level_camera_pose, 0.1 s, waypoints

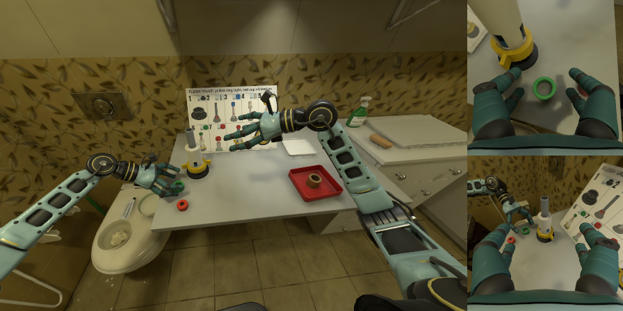R 14 261 405, -86 41 31, 34 0 94, 104, tips 18 -61 131, 19 60 131, -19 60 131, -19 -60 131. L -216 456 371, 71 64 28, 37 0 -93, 70, tips 18 43 131, 19 -43 131, -19 -43 131, -19 44 131. Base. Head -11 41. Camera 1322, 0 66 75, 100 0 0
R503565351414541531534500594104t500500500i500500500m500500500r500500500 L446614343571564528537500407070t500500500i500500500m500500500r500500500 B500500500 E500500

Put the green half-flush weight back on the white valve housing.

R504565351414541531535501594104t500499500i500500501m500499501 L448618344571564529538500407058t500493499i500512499m500512499r500488499 E503500
